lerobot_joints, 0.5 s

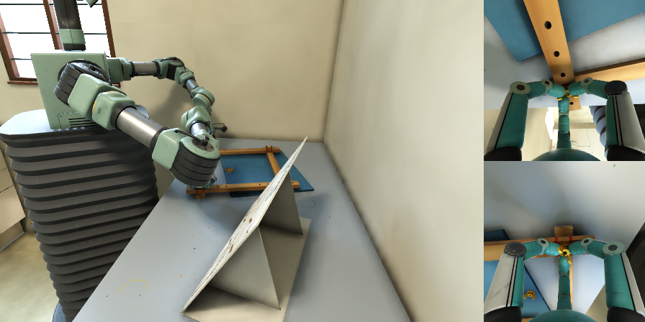R joints 57 50 -75 134 -154 119 92, 340 -211 32, 0 0 -100, -61 79 0, 13, tips 0 -15 133, 14 8 133, -11 6 132. L joints 91 27 -114 105 -119 79 -36, 459 112 28, 0 0 -100, -6 -100 0, 10, tips 0 15 131, 8 -4 130, -12 -8 132. Torso joints 383. Base. Camera 131 -1026 500, 38 83 -41, 91 -40 1
{"right_j1.pos": 56.7, "right_j2.pos": 50.0, "right_j3.pos": -75.2, "right_j4.pos": 134.0, "right_j5.pos": -153.5, "right_j6.pos": 118.6, "right_j7.pos": 92.4, "right_grip.pos": 9, "right_thumb_x.pos": 0.0, "right_thumb_y.pos": -14.7, "right_thumb_z.pos": 132.6, "right_index_x.pos": 14.0, "right_index_y.pos": 7.9, "right_index_z.pos": 133.4, "right_middle_x.pos": -11.1, "right_middle_y.pos": 6.2, "right_middle_z.pos": 131.8, "left_j1.pos": 90.7, "left_j2.pos": 26.7, "left_j3.pos": -114.0, "left_j4.pos": 105.5, "left_j5.pos": -119.1, "left_j6.pos": 79.4, "left_j7.pos": -35.9, "left_grip.pos": 7, "left_thumb_x.pos": 0.0, "left_thumb_y.pos": 15.5, "left_thumb_z.pos": 130.6, "left_index_x.pos": 7.9, "left_index_y.pos": -4.2, "left_index_z.pos": 130.0, "left_middle_x.pos": -11.6, "left_middle_y.pos": -7.9, "left_middle_z.pos": 131.6, "t1.pos": 382.5, "forward.pos": 0.0, "left.pos": 0.0, "turn_left.pos": 0.0}

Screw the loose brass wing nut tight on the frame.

{"right_j1.pos": 51.5, "right_j2.pos": 49.0, "right_j3.pos": -68.4, "right_j4.pos": 133.9, "right_j5.pos": -157.7, "right_j6.pos": 124.6, "right_j7.pos": 121.0, "right_grip.pos": 0, "right_thumb_x.pos": 0.0, "right_thumb_y.pos": -9.6, "right_thumb_z.pos": 130.6, "right_index_x.pos": 6.1, "right_index_y.pos": 1.9, "right_index_z.pos": 128.5, "right_middle_x.pos": -6.9, "right_middle_y.pos": 5.2, "right_middle_z.pos": 128.7, "left_j1.pos": 90.6, "left_j2.pos": 26.8, "left_j3.pos": -114.0, "left_j4.pos": 105.4, "left_j5.pos": -119.2, "left_j6.pos": 79.3, "left_j7.pos": -35.8, "left_grip.pos": 0, "left_thumb_x.pos": 1.0, "left_thumb_y.pos": 7.0, "left_thumb_z.pos": 123.9, "left_index_x.pos": -1.1, "left_index_y.pos": -8.5, "left_index_z.pos": 125.3, "left_middle_x.pos": -2.5, "left_middle_y.pos": 7.6, "left_middle_z.pos": 120.8, "t1.pos": 382.6, "forward.pos": -0.1, "left.pos": 0.0, "turn_left.pos": 0.0}
